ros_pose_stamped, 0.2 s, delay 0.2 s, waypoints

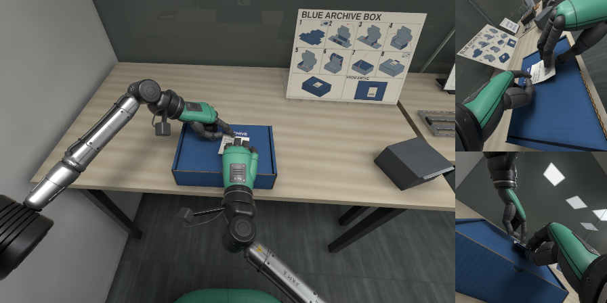R 469 -13 861, 78 -4 -62, 62 -2 78, 0, tips 14 39 124, 21 54 125, 4 54 125, -12 52 121, -27 51 109. L 539 51 836, 3 -14 -99, -31 94 -14, 0, tips 32 -78 94, 29 -112 121, 6 -40 64, -10 -38 59, -22 -37 54. Base. Head 0 45. Camera 130 0 1295, 62 0 -78, 0 -100 0
right_pose: {position: {x: 0.4689, y: -0.0126, z: 0.8611}, orientation: {x: 0.648, y: 0.625, z: 0.298, w: 0.318}}
right_gripper: {position: 0.0000}
right_thumb: {thumb_x: 0.0145, thumb_y: 0.0390, thumb_z: 0.1242}
right_index: {index_x: 0.0206, index_y: 0.0542, index_z: 0.1253}
right_middle: {middle_x: 0.0041, middle_y: 0.0535, middle_z: 0.1254}
right_ring: {ring_x: -0.0119, ring_y: 0.0516, ring_z: 0.1210}
right_little: {little_x: -0.0271, little_y: 0.0513, little_z: 0.1091}
left_pose: {position: {x: 0.5386, y: 0.0514, z: 0.8358}, orientation: {x: -0.156, y: 0.985, z: -0.070, w: 0.007}}
left_gripper: {position: 0.0000}
left_thumb: {thumb_x: 0.0324, thumb_y: -0.0778, thumb_z: 0.0943}
left_index: {index_x: 0.0291, index_y: -0.1125, index_z: 0.1206}
left_middle: {middle_x: 0.0056, middle_y: -0.0401, middle_z: 0.0640}
left_ring: {ring_x: -0.0099, ring_y: -0.0375, ring_z: 0.0589}
left_little: {little_x: -0.0219, little_y: -0.0373, little_z: 0.0544}
base: {forward: 0.0000, left: 0.0000, turn_left: 0.000}
head: {pan: 0.000, tilt: 0.784}

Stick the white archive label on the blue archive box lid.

right_pose: {position: {x: 0.4687, y: -0.0125, z: 0.8629}, orientation: {x: 0.648, y: 0.625, z: 0.297, w: 0.318}}
right_gripper: {position: 0.0190}
right_thumb: {thumb_x: 0.0146, thumb_y: 0.0277, thumb_z: 0.1243}
right_index: {index_x: 0.0206, index_y: 0.0621, index_z: 0.1253}
right_middle: {middle_x: 0.0041, middle_y: 0.0625, middle_z: 0.1254}
right_ring: {ring_x: -0.0119, ring_y: 0.0624, ring_z: 0.1220}
right_little: {little_x: -0.0271, little_y: 0.0635, little_z: 0.1091}
left_pose: {position: {x: 0.5391, y: 0.0525, z: 0.8292}, orientation: {x: -0.154, y: 0.987, z: -0.053, w: 0.002}}
left_thumb: {thumb_x: 0.0325, thumb_y: -0.0780, thumb_z: 0.0949}
left_index: {index_x: 0.0271, index_y: -0.1046, index_z: 0.1234}
left_middle: {middle_x: 0.0056, middle_y: -0.0402, middle_z: 0.0639}
left_ring: {ring_x: -0.0099, ring_y: -0.0373, ring_z: 0.0586}
left_little: {little_x: -0.0213, little_y: -0.0376, little_z: 0.0549}
base: {forward: -0.0003, left: -0.0003, turn_left: 0.001}
head: {pan: 0.003, tilt: 0.783}
